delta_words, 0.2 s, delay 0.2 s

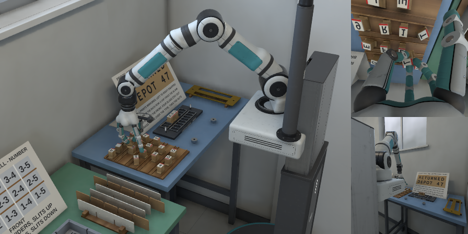R -201 1121 1690, 0 100 -1, -97 0 -24, 17, tips 0 -15 147, 96 -31 142, 9 12 146, -11 15 147, -98 -32 141. Base. Camera 1220, 0 51 86, 100 1 0

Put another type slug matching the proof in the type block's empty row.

R right 44 away 48 ccw 18 close 15t500507496i493503503m497498498r505492495l498500499 B500500500
